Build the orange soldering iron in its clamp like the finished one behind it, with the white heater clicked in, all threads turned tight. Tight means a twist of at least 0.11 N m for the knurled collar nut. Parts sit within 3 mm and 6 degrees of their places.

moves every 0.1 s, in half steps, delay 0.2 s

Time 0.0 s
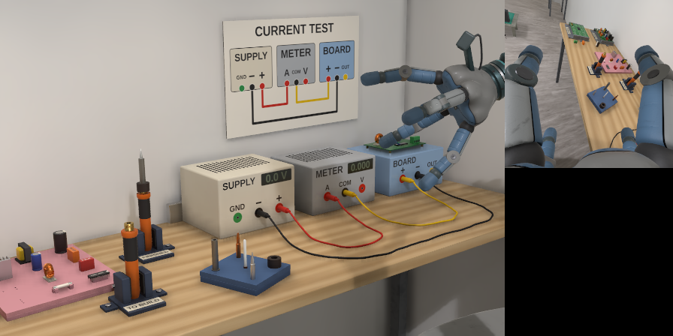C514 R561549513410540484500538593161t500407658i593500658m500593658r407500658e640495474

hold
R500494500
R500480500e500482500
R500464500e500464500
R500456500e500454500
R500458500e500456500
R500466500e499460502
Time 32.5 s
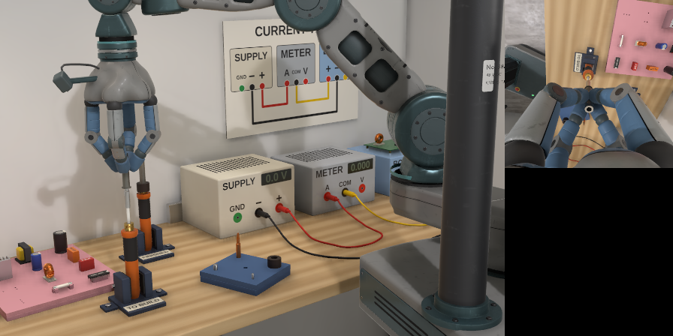C514 R453559513500600500502500600005t500488657i512500657m500512658r488500658e526498509

R502512501
R500508500
R500504500
hold
hold
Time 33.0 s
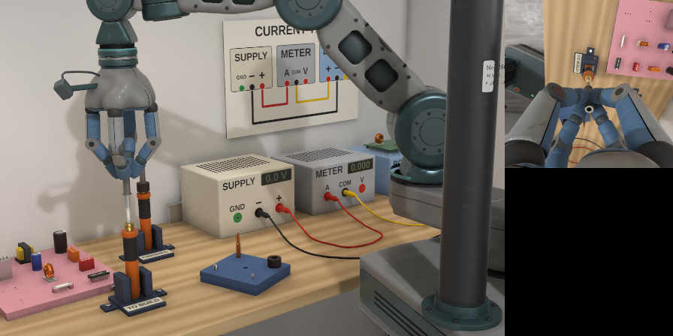C514 R453562513500600500502500600005t500488657i512500657m500512658r488500658e525498509

hold
R500508500
R500520500t500513493m500476484
R500534500
R502540499
R501540498
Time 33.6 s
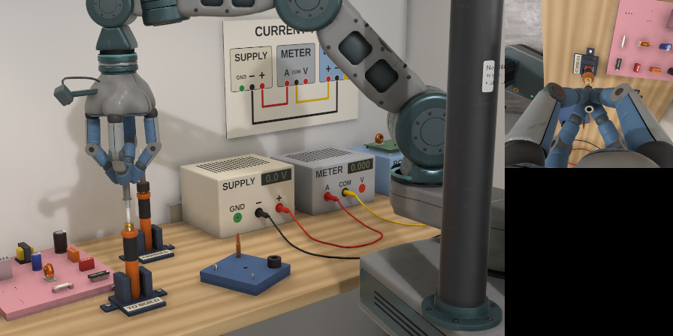C514 R453566513500600500502500600005t500488657i512500657m500512657r488500658e525498509

R500534500
R500524500
R500514500
R500506500
hold
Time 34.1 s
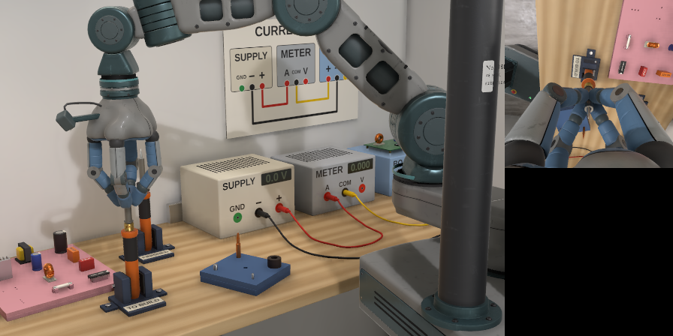C514 R453574513500600500502500600005t500488657i512500657m500512657r488500658e525500510

hold
Rt500507496i488500493m500488493r513500493
R502500501500502500500t500499500i499500500m500500501r500500501
Rt500498500i502500500m500502500r498500500
R500500500500500500500t500496500i504500500m500504500r496500500
R500490500500498500500t500490500i510500499m500511499r489500499
R500474500t500486500i514500499m500515499r485500499
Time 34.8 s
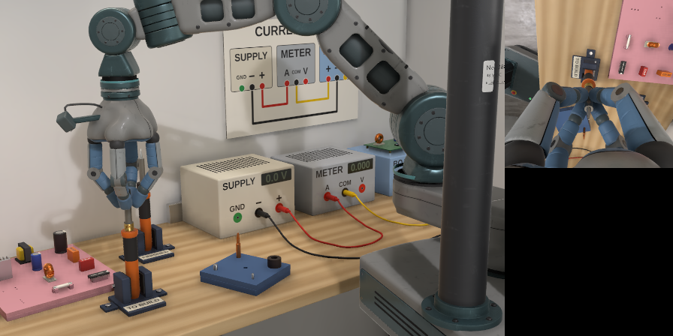C514 R453574513500600500503500600010t500485657i514500658m500514658r486500658e525500510

R500454500t500491500i511500499m500511499r489500499
R502440501499500502500i505500500m500505500r495500500
R508426500502500509500
R522420502501500519500
R553434502503500528500
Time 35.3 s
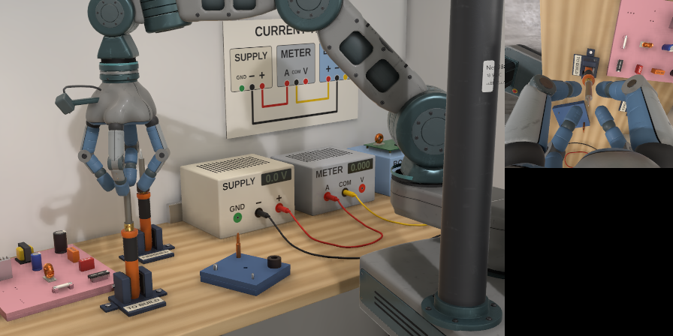C514 R453563513498600500502500600036t500473657i527500657m500527657r472500657e528496509

R582456504503500532500
R600484507504500530500
R603506512504500524500
R599528517504500516500
R594540520504500509500
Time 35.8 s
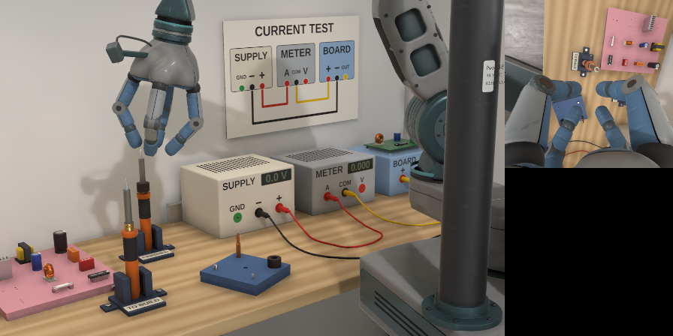C514 R471552514473596503502497600036t500473657i527500657m500528657r472500658e564483512

R589552523505502504500
R582560525504502499500
R575566529504500495500
R567570533503500490500
R561576536500500484500
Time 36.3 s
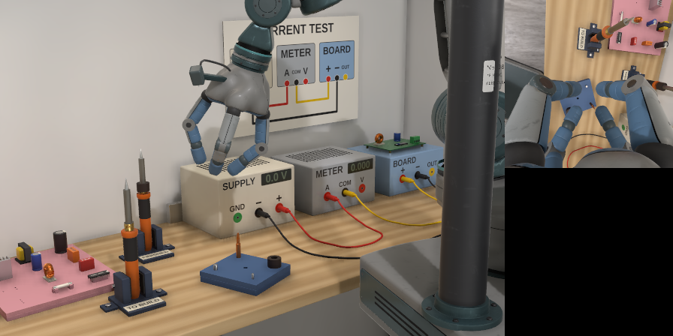C514 R494564520467594508504493600036t500473657i527500657m500528657r472500658e585480513

R552580537498502479500
R543578541493502473500
R534576541492500471500
R524564534491500473500
R516550525493500479500
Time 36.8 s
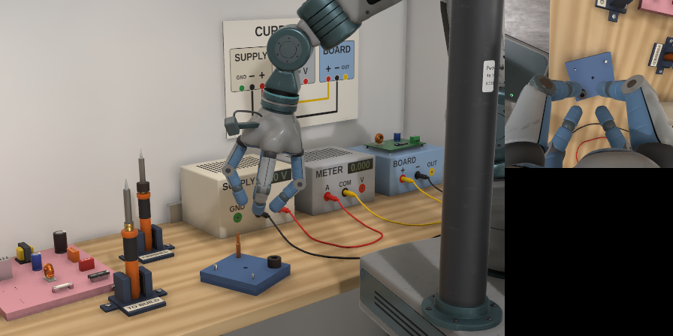C514 R508584530484599506503495600036t500473657i527500657m500528657r472500658e577483516

R512536518494500486500e465522519
R506524514496500491500
R504512507
R499502502501500498500
hold
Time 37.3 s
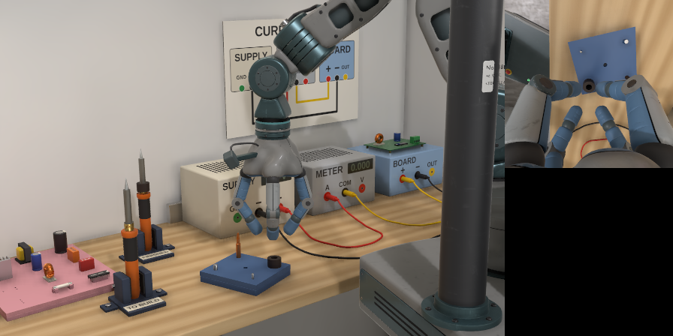C514 R512595536499600500502500600036t500473657i527500657m500528657r472500658e568487521

hold
hold
R500510500
R502522501
R502534501
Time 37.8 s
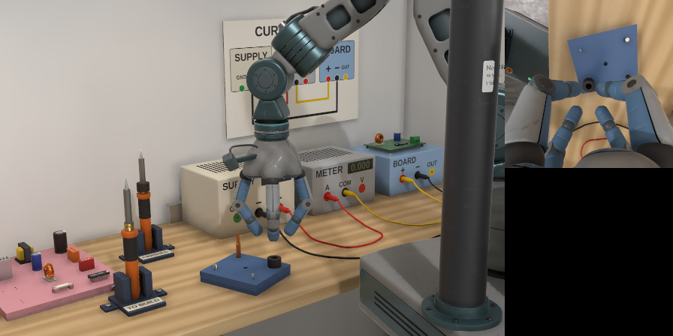C514 R512596536500600500502500600036t500473657i527500657m500528657r472500658e568487521

R502542501
R500546500
R498542499
R500532500
R500520500
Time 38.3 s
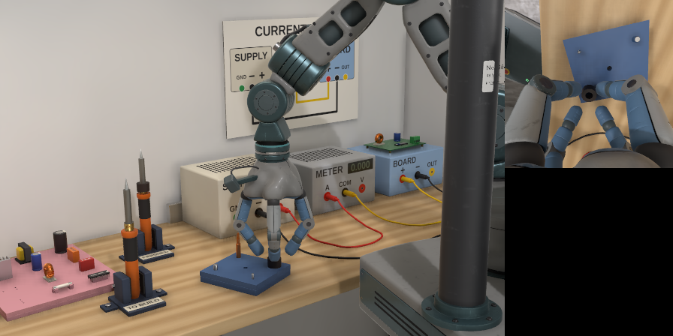C514 R512606536500600500502500600036t500473657i527500657m500528657r472500658e562490522

R502510501
hold
hold
hold
Rt500504500i496500500m500495500r505500500
R500500500500498500500
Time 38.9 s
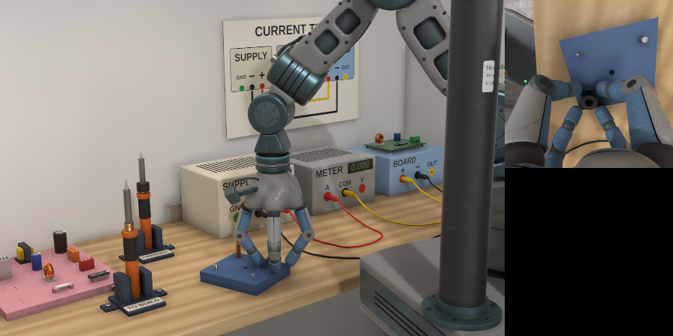C514 R512609536500600500502500600036t500473657i527500657m500528657r472500658e560491523

R500500500500500500500t500504500i496500500m500495500r506500500
R500500500500502500500t500504500i496500500m500495500r506500500
Rt500504500i496500500m500495500r505500500
R500498500t500504500i496500500m500495500r506500500
R500490500t500502500i495500500m500498500r503500500
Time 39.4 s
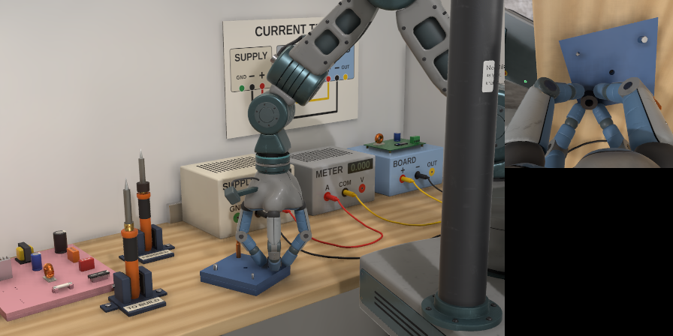C514 R512609536500600500503500600023t500479657i522500657m500520658r480500658e560491523

R500480500t500505498i492500497m500492496r509500496
R498470499501498504500t500510494i483500491m500482490r518500490
R495462496502496509500t500515492i477500486m500476486r525500485
R488456490503492518500
R479456486506488524500r523500486
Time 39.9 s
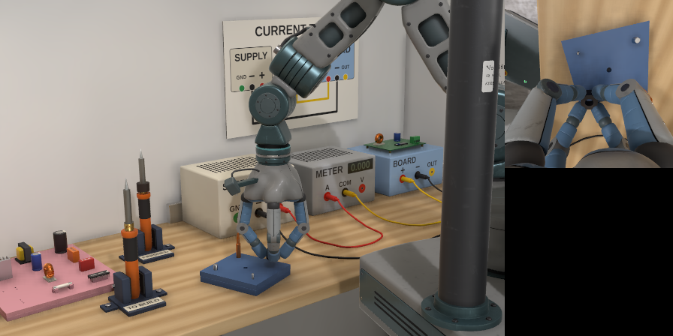C514 R512603536497600501501499600018t500481656i519500657m500518657r483500657e565489521

R472456482508484529500t500513493
R467454478508482529500
R463454477508480529500
R461454477509478527500
R456452477508474525500
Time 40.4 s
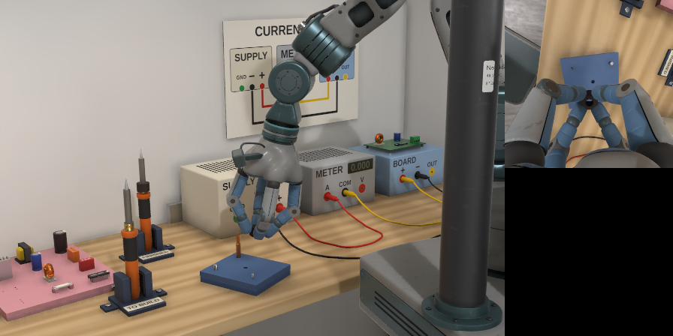C514 R503591531472596505488491599018t500482656i519500657m500518657r483500657e577484517

R453452476509472521500
R449450473510470517500
R445448472511468511500
R441448473511466505500
R437450474509466498500
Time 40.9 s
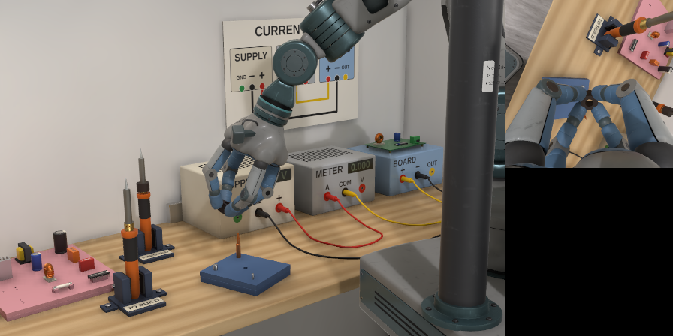C514 R490578524454589503466479591018t500482656i519500657m500518657r483500657e581482515

R437454474509468490500
R437456474509470484500
R438460476508472479500
R439464481508474477500
R440470483508476473500
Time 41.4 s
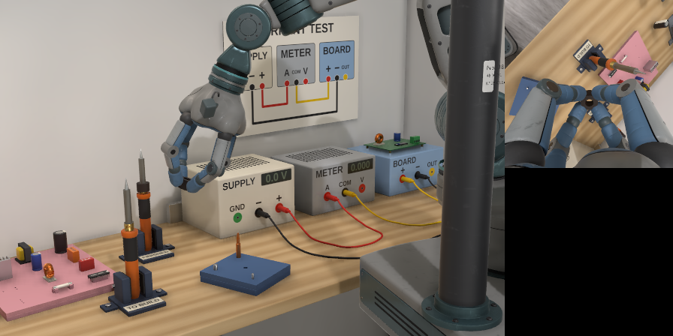C514 R474566517463593498439477576018t500482656i519500657m500518657r483500657e567484515

R440474483506478471500
R440480485506482471500
R443486488506486473500
R453492491505490476500
R462496496503492480500
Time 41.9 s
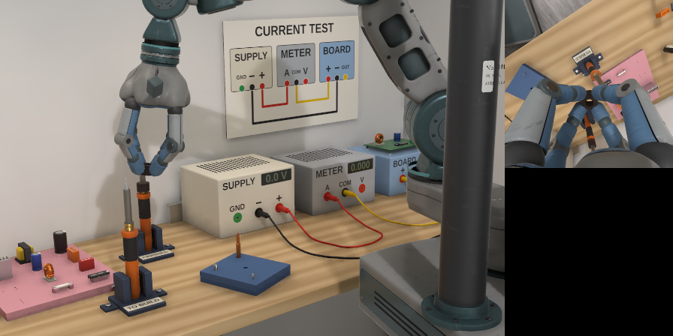C514 R459560513488599499422492562018t500482656i519500657m500518657r483500657e539491511

R473498499502496486500
R484500498500498492500
R492502500
hold
R500500500502500501500
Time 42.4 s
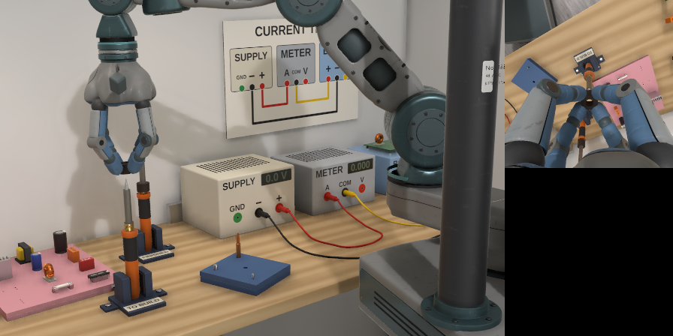C514 R453559513500600499419500558018t500482656i519500657m500518657r483500657e525497509

hold
hold
hold
R502512501500500506500
R504524501500500515500
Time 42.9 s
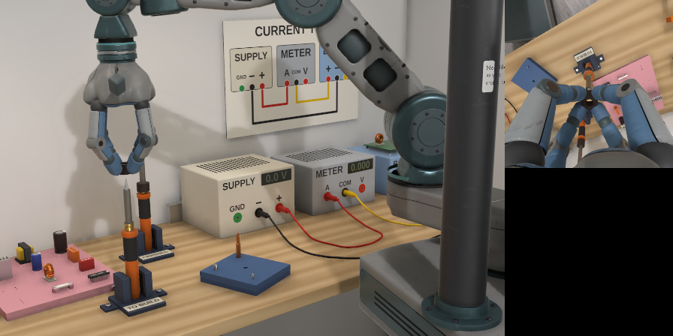C514 R453559513500600500419500558018t500482656i519500657m500518657r483500657e525497508

R508530502500500521500t500512494
R508530502501500525500
R504526499502500523500
R504518499500500521500
R502510501
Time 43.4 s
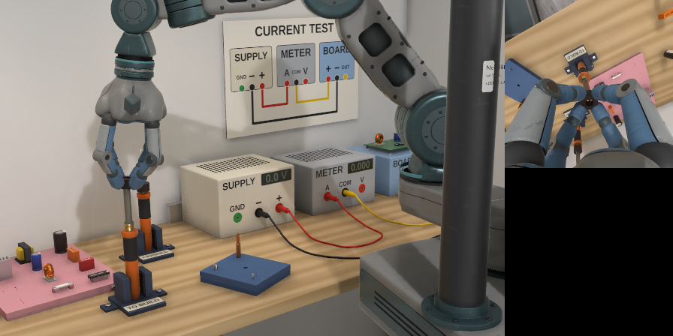C514 R454567513483598502420485558018t500482656i519500657m500518657r483500657e537493510

hold
hold
R500502500
R502502501
R502504501
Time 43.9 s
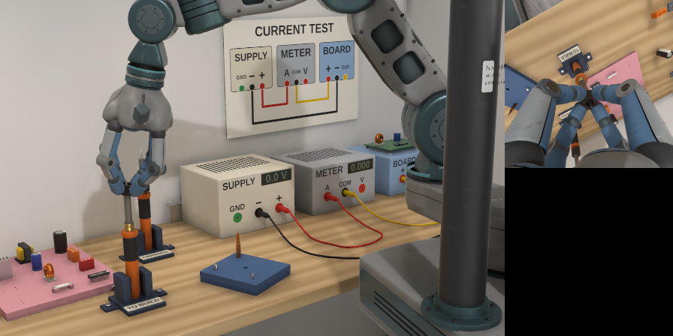C514 R454568513478597501421481558018t500482656i519500657m500518657r483500657e540492511

R500504500
R500504500
R498502499
R496502499
R496500501
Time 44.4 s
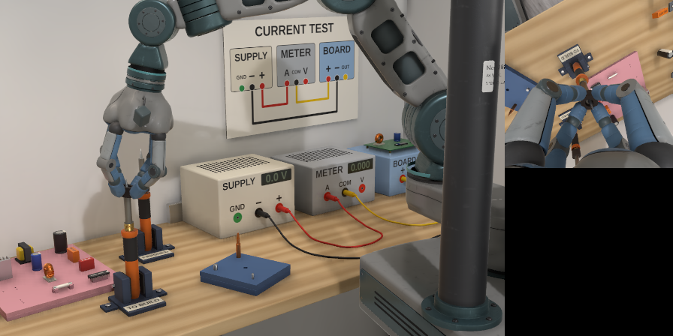C514 R454569513478597501421481558018t500482656i519500657m500518657r483500657e539492511

R496500501499500496500
R498500499500500485500
R499502498500498477500e454524495
R498506499499500473500
R499506502497500472500
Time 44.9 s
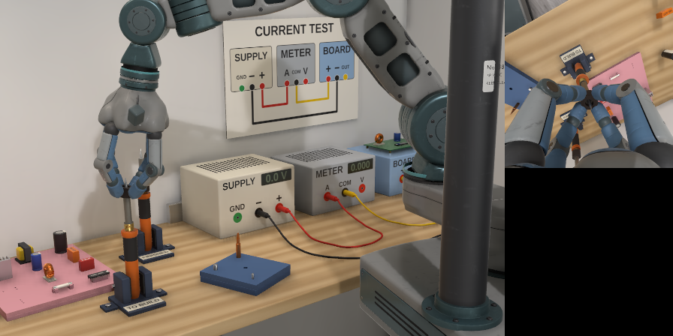C514 R453569513487599501419489558018t500482656i519500657m500518657r483500657e534495510

R498504499499500481500t500511495i477501487r523501486
hold
hold
hold
hold
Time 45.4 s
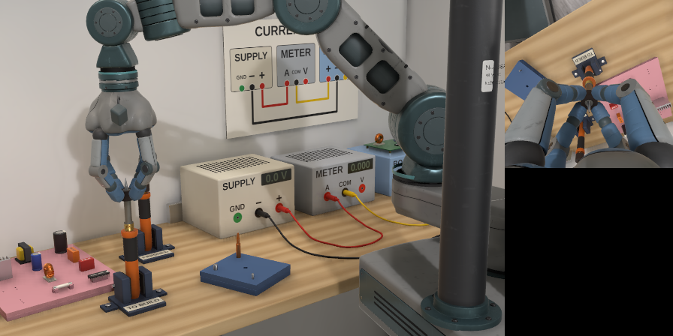C514 R454570513500600500418500558018t500481656i519500657m500518657r483500657e525499509

R500508500
R500518500
R500530500
R500538500
R500538500
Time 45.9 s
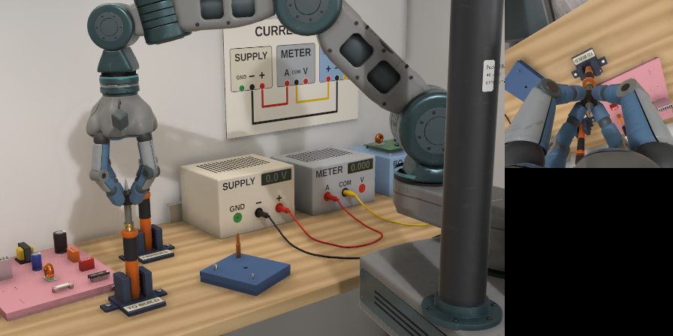C514 R453574513500600500418500558018t500481656i519500657m500518657r483500657e525500509

R502534501
R502522501
R500512500500504500500
R500506500500522500500
R500502500500548500500
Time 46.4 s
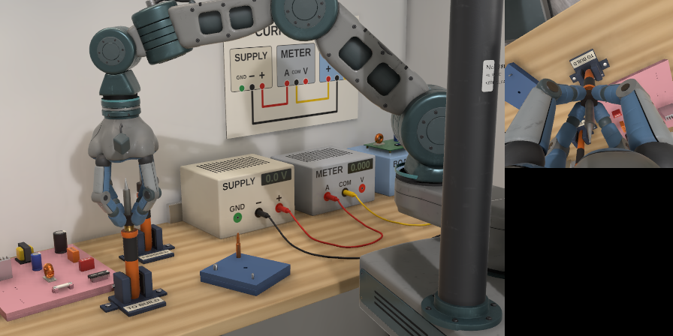C514 R453581513500600500419500559018t500481656i519500657m500518657r483500657e524502510

R500502500500576500500
R500502500500594500500
R500502500499604502500
R500502500499606502500
R500502500500606500500e502502501
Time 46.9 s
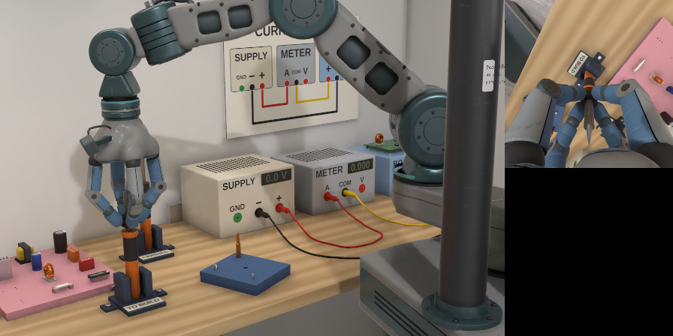C514 R453581513500600500474500597018t500481656i519500657m500518657r483500657e524500509

R500502500500606500500
R499502502500606500500
R499502502500606500500
R499502502500606500500
R499502502500604500500
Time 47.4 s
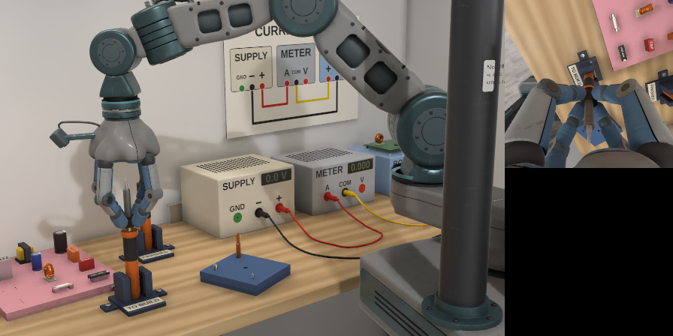C514 R453581513500600500564500577018t500481656i519500657m500518657r483500657e523500509

R499502502500588500500
R499502502500566500500
R499502502500536500500
hold
hold
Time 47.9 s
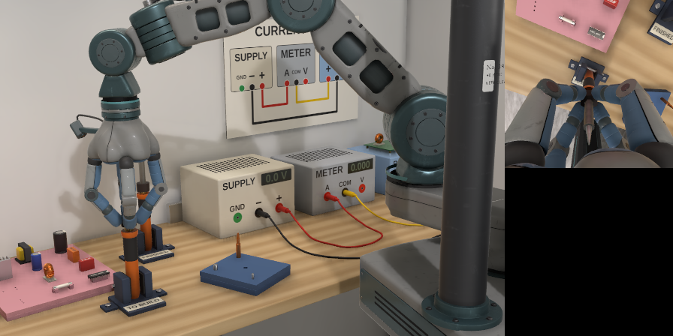C514 R453581513500600500598500519018t500481656i519500657m500518657r483500657e523498508

hold
Rt500506498i488500494m500489495r513500494
R501500502500492500500t500499500i499500500m500499500r499500500
R501500502500472500500t500498500i502500500m500502500r498500500
R499500502500450500500t500496500i504500500m500504500r496500500
R499500502500422500500
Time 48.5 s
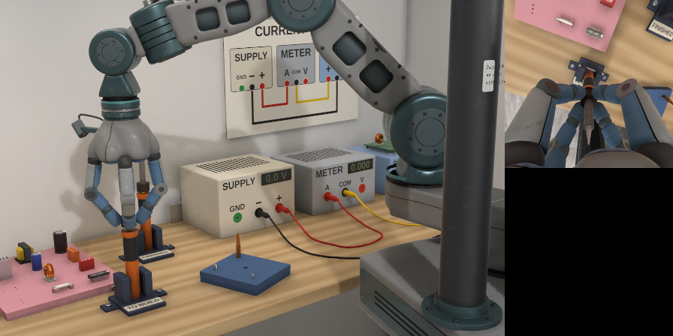C514 R453581513500600500596500527021t500479657i520500657m500519657r480500658e523498508

R500500500499400502500
R500500500499388502500t500500499e504510507
R500500500500386500500t500500499i501500500m500502500r498500500
R502500501500386500500t500499501i501500500m500502500r497500500
R501500498500386500500i501500500m500502500
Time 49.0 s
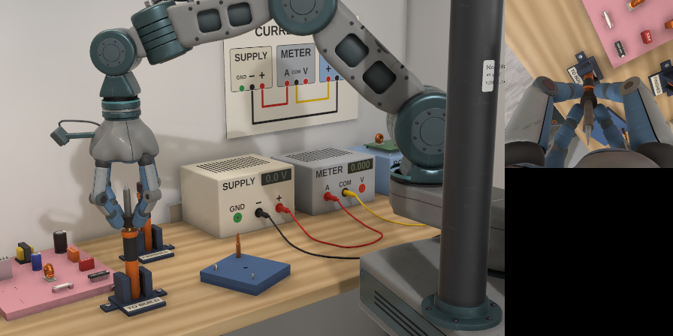C514 R453581513500600500542500591027t500477656i524500657m500523657r477500658e524500509

R500500500500386500500t500499501
R500500500500386500500
R500500500500386500500i501500500m500501500
R502498501500386500500
R500500500500388500500
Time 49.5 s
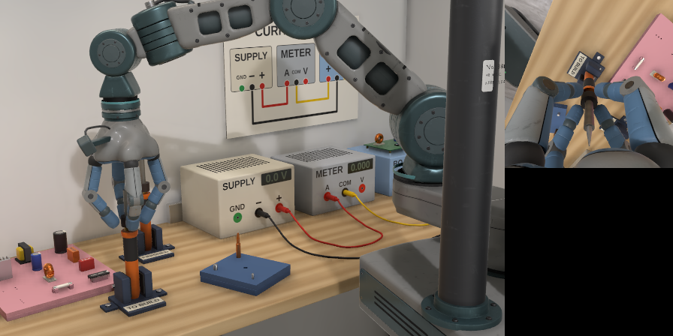C514 R453581513500600500443500582030t500475657i525500657m500525657r475500658e524501510

R500500500500388500500e503508503
R501500498500386500500
R502500501500386500500
R500500500500386500500
R500500500500386500500
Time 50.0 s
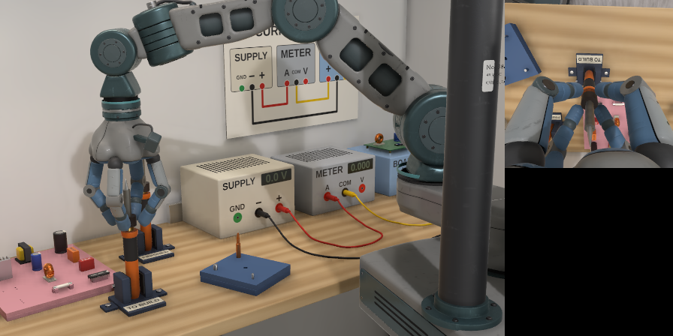C514 R454581513500600500400500493031t500475657i525500657m500525657r475500658e524502510

R500500500500386500500
R500500500500386500500e503510503
R501500498502388501500
R501500498502388501500
R501498498500386500500
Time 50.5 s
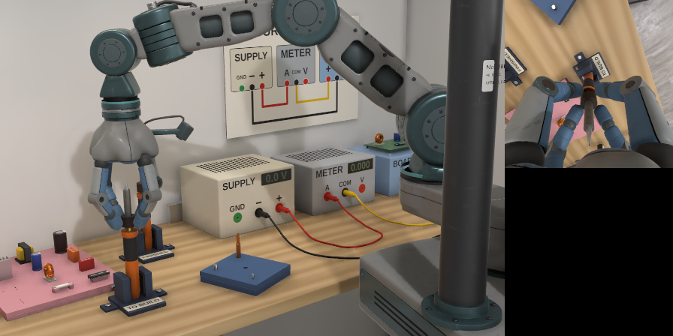C514 R454581513500600500454500411031t500475657i525500657m500525657r475500658e525504511

R499498502500386500500
R501500502500386500500
R500500500500386500500
R501500498500386500500e501512502
R500500500500390500500
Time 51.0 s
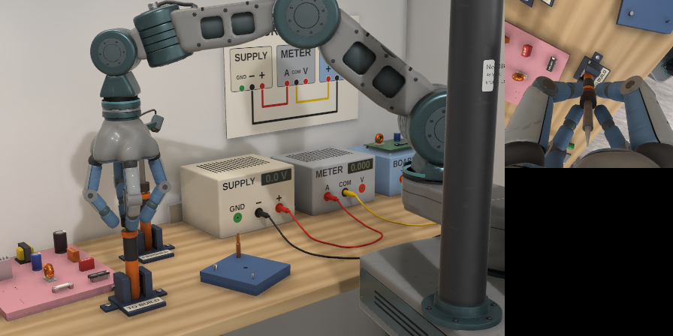C514 R453581512500600500553500415031t500475657i525500657m500525657r475500658e525504511

R500500500500410500500
R500500500500434500500
R501500498500464500500
hold
hold
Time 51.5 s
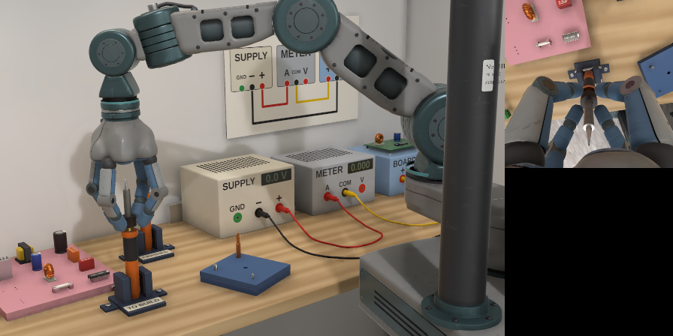C514 R453581512500600500595500470031t500475657i525500657m500525657r475500658e525506511

R500500500500500500500
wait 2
Rt500505500i496500500m500495500r506500500
R500500500500502500500
R500500500500504500500t500505500i496500500r506500500
R500500500500508500500t500500499i496500500m500495500r506500499
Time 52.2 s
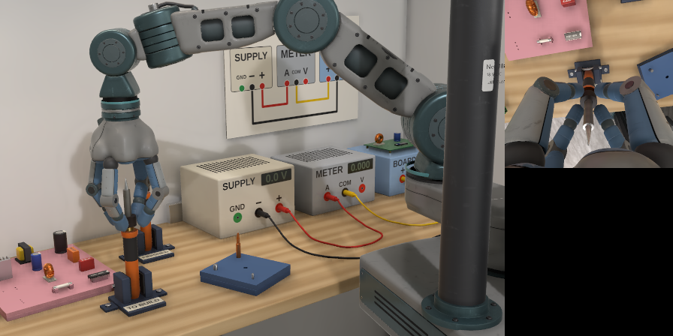C514 R453581512500600500596500471025t500478658i523500657m500522657r479500658e525506511

R502500501500526500500t500499499i501500500m500495500r501500499
R502500501500550500500t500504499i496500499m500497499r505500498
R500500500500578500500t500511496i487500494m500490494r514500493
R499500502500600500500t500517492i479500489m500482489r522500488
R502500501500612500500t500517491i477500487m500479487r524500486
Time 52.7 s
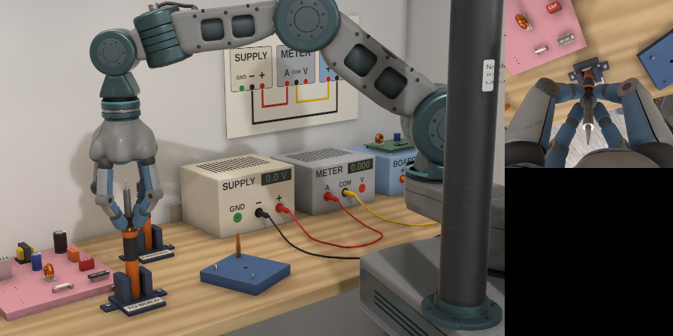C514 R453581512500600500580500440020t500480658i520500657m500518657r482500657e525505511

R502498501500616500500t500516492m500480488e502500501
R502498501500616500500i479500488
R502498501500614500500
R502498499500614500500r523499487
R504498499500614500500
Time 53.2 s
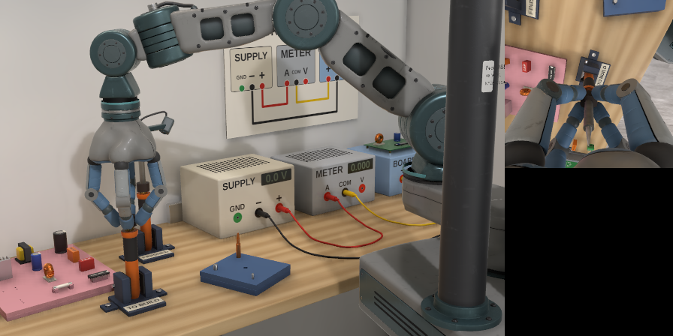C514 R453582512499600500489500401018t500481657i519500656m500517656r483500657e525504511

R504498499500614500500
R504498499499614498500
R502498499499614498500e498504501
R502498499500614500500
R503498497500614500500
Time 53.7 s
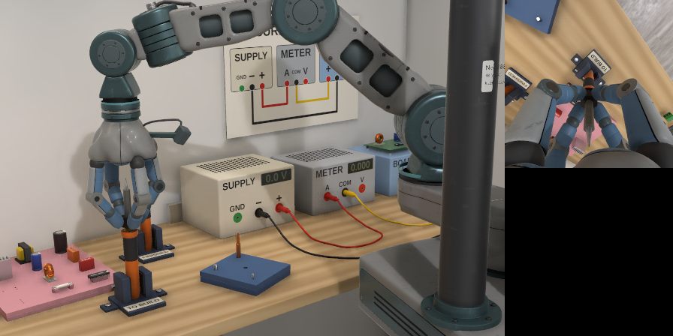C514 R453582513500600500409500459018t500481657i519500656m500517656r483500657e524503510

R503498497498614499500
R503498497498614499500
R503498497500614500500
R503498497500614500500
R501498496500614500500
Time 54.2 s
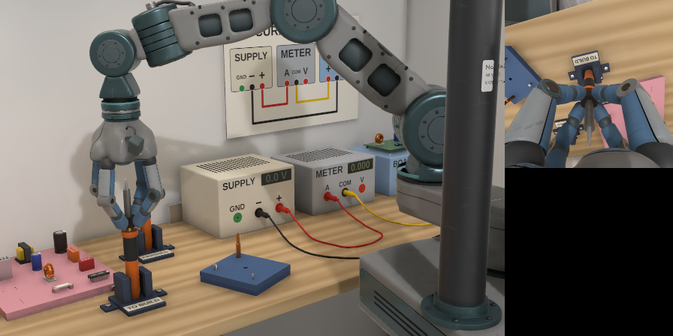C514 R453582513500600500418500558018t500481657i519500656m500518656r483500657e524502510

R501498496500614500500
R501498496500614500500i478499488r523499487e504498499
R501498496499614502500i478499488r523499487
R501498498499614502500i478499488r523499487
R499498498500614500500i478499487r522499487
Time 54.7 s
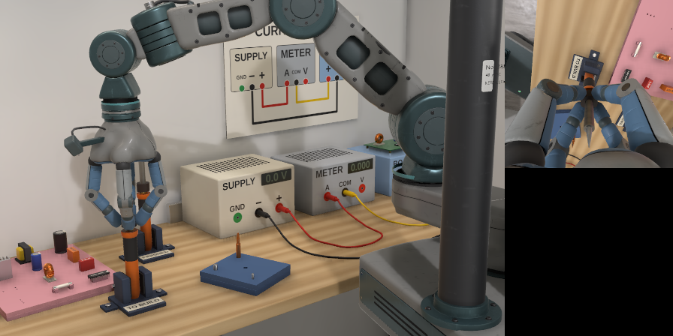C514 R454582513500600500508500600018t500481657i519500657m500518656r483500657e524501509

R499498498500614500500i478499487r522499487
R501498498500614500500i478499487r522499487
R501498498500610500500i478499487r522498487
R500498500500592500500i478499487r522498487
R500498500500568500500i478499487r522498487
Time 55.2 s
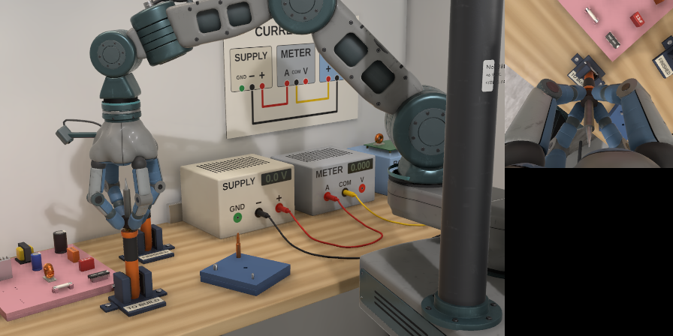C514 R454582513500600500589500545018t500481657i519500656m500517656r483500657e523499508

R500498500500536500500i478499487r522498487e501504502
R500498500500512500500i478499487r522498487
Rt500513494i482498490m500483491r519498490
Rt500510495i485498492m500486493r516498492
Ri485498492r516498492
